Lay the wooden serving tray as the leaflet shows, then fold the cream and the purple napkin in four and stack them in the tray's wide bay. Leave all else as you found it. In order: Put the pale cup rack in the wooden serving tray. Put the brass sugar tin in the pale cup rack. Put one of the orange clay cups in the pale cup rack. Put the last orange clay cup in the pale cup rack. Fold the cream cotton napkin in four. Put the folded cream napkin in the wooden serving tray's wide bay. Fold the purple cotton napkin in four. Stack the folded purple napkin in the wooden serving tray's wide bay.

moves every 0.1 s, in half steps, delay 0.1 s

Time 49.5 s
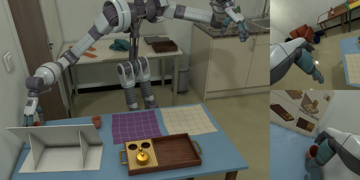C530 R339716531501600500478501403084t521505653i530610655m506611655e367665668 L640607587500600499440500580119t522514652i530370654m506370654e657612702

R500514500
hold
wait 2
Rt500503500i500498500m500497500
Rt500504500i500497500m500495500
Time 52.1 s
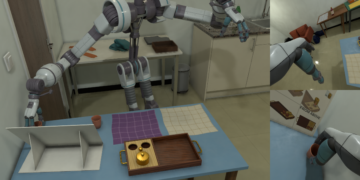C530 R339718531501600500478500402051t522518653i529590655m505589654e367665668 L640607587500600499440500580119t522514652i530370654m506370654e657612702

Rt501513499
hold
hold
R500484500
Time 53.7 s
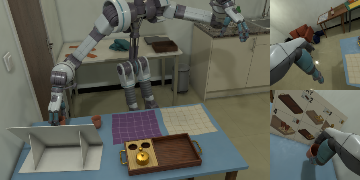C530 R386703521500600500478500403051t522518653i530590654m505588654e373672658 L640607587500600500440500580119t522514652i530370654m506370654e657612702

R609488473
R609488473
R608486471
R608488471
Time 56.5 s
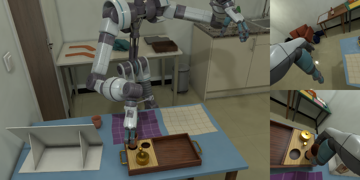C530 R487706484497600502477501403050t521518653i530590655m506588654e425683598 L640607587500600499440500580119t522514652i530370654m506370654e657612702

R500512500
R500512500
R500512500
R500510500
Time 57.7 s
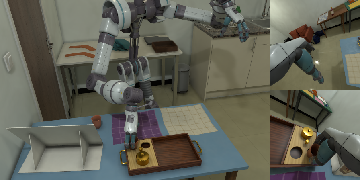C530 R487714484497600502477502403051t522518653i530590655m506588654e426684599 L640607587500600499440500580119t522514652i530370654m506370654e657612702

R500512500
R500510500
R500510500
R500510500
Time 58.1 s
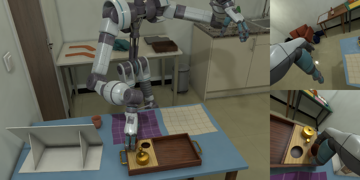C530 R487716484497600502477501403050t522518653i530589655m506588654e426684600 L640607587500600499440501580119t522514652i530370654m506370654e657612702

R500500500
hold
hold
hold
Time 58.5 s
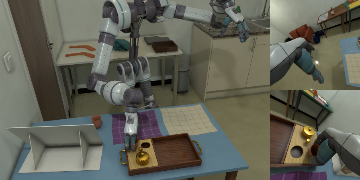C530 R487716484497600502477502403050t522517653i530589655m506588654e426684600 L640608587500600500440500580119t522514652i530370654m506370654e657612702

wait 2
R500500500t500510499i500495499m500496499
Rt500503500i500498500m500499500
Rt500499500i500501500m500501500
hold
Ri500501500m500501500
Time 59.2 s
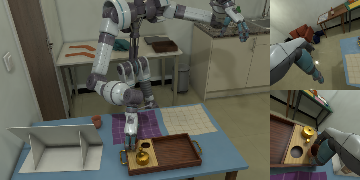C530 R487716484497600502477502403054t522516653i530591655m505590654e426684600 L640607587500600499440500580119t522514652i530370654m506370654e657612702

Rt500499500i500501500m500501500
Rt500497500i500503500m500503500
Rt500494500i500509500m500509500
Rt500492500i500512500m500513500
Rt499492500i500513500m500514500
Ri500509500m500510500
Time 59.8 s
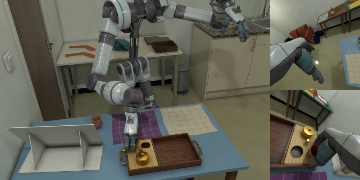C530 R487716484497600502477502403071t522509653i530601655m505600654e426684600 L640607587500600499440500580119t522514652i530370654m506370654e657612702

Rt500498500
Rt500501500
Rt500502500
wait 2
R500484500t500498500i500503500m500503500
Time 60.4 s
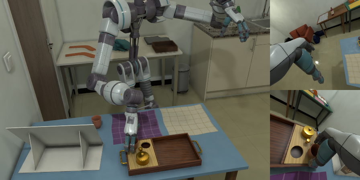C530 R487716484497600502477502403080t521507653i530608655m505608654e426684600 L640607587500600499440500580119t522514652i530370654m506370654e657612702

R500464500
R495434503
R487422514
R462438537
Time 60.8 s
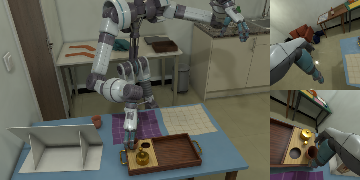C530 R486704485497600502477501403085t521505653i530611655m505610654e424682598 L640607587500600499440500580119t522514652i530370654m506370654e657612702

R439470560500500500500
R423496575e418506565
R421504577499500498500e416504574
R421510577
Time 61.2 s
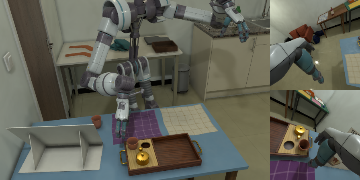C530 R472701498498600501478500403085t521505653i530611655m505610654e409683609 L640607587500600499440501580119t522514652i530370654m506370654e657612702

R421512577
R423510576
R423510576500500500500
R423508576
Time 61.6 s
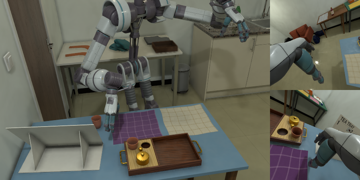C530 R459703512499600500478500403085t521505653i530611655m505610654e398683623 L640608587500600499440500580119t522514652i530370654m506370654e657612702

R423506576e439486595
R423504576500500500500e443482596
R423504576e448480601
R427504574e458480598
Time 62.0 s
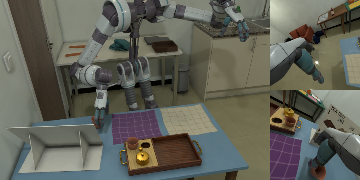C530 R443704528499600500478499402085t521505653i530611655m505610654e386681643 L640607587500600499440500580119t522514652i530370654m506370654e657612702

R435498565e464478590
R449500549502500499500
R467500532
R485500512500502500500
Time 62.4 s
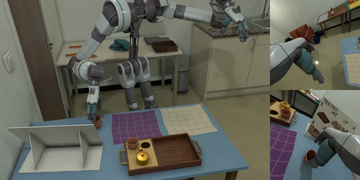C530 R430704541500600500478500402085t521505653i530611655m505610654e378676664 L640607588500600499440500580119t522514652i530370654m506370654e657612702

hold
R502502499500500500500
hold
hold
R500510500
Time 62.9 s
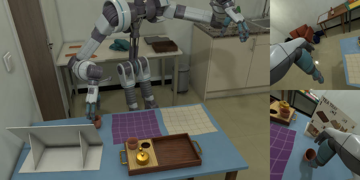C530 R430704541500600500478500403085t521505653i530611655m505610654e378677665 L640608587500600499440500580119t522514652i530370654m506370654e657612702

R501524502
R501536502
R501540502
R500542500
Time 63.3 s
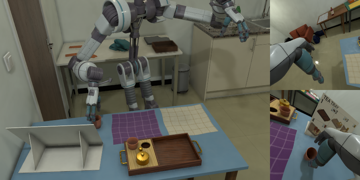C530 R430709541500600500478500403085t521505653i530611655m505610654e380678667 L640608587500600499440500580119t522514652i530370654m506370654e657612702

R498540501
R498534501
R501524502
R502512499
